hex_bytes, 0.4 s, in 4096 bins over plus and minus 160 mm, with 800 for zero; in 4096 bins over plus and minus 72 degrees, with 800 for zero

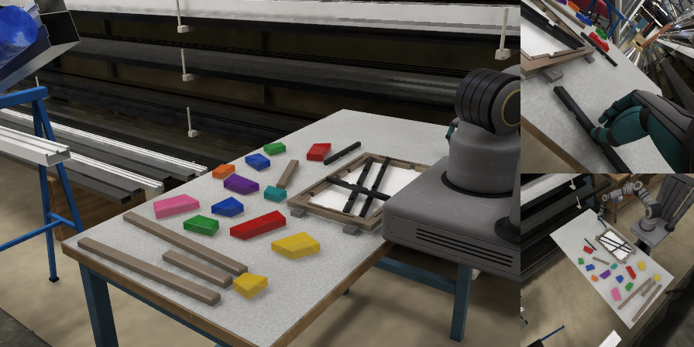R 534 541 1396, -8 99 -8, -78 -1 63, 12, tips 18 27 105, 17 52 106, 4 50 104. Base. Camera 575, -2 39 92, 100 4 0

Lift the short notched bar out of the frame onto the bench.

B5193472F81F7F77109B37D178E7F38008747F280088580C800800800
